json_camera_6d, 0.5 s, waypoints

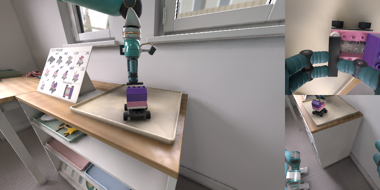R 402 -47 -96, -51 23 83, 78 -28 56, 126, tips 0 -75 146, 12 74 147, -12 74 147. L -35 -45 369, 0 93 37, 12 37 -92, 10, tips 0 15 130, 12 -12 131, -12 -12 131. Base. Head 38 22. Camera 214, 0 -93 -37
{"right": {"position": [0.402, -0.047, -0.096], "rotation": [-0.357, -0.934, 0.037, 0.782, -0.276, 0.559], "gripper": 0.126, "thumb": [0.000, -0.075, 0.146], "index": [0.012, 0.074, 0.147], "middle": [-0.012, 0.074, 0.147]}, "left": {"position": [-0.035, -0.045, 0.369], "rotation": [0.992, -0.044, 0.114, 0.122, 0.372, -0.920], "gripper": 0.010, "thumb": [0.000, 0.015, 0.130], "index": [0.012, -0.012, 0.131], "middle": [-0.012, -0.012, 0.131]}, "base": [0.000, 0.000, 0.000], "head": [0.664, 0.384]}

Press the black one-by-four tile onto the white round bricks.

{"right": {"position": [0.402, -0.047, -0.096], "rotation": [-0.356, -0.934, 0.040, 0.782, -0.274, 0.559], "gripper": 0.126, "thumb": [0.000, -0.075, 0.146], "index": [0.012, 0.074, 0.147], "middle": [-0.012, 0.074, 0.147]}, "left": {"position": [-0.034, -0.040, 0.370], "rotation": [0.993, -0.043, 0.114, 0.122, 0.378, -0.918], "gripper": 0.000, "thumb": [0.000, 0.009, 0.126], "index": [0.012, -0.007, 0.128], "middle": [-0.012, -0.007, 0.128]}, "base": [0.000, 0.000, 0.000], "head": [0.655, 0.384]}
